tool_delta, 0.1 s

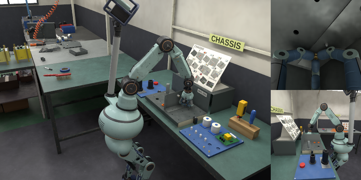R 421 926 1561, 8 97 21, -53 -14 84, 10, tips 0 -13 132, 12 5 131, -11 6 131. Base. Camera 961, 0 45 89, 100 0 0

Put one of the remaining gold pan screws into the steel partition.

R500500499500500500501t500500500i500500500m499500500 B500500500
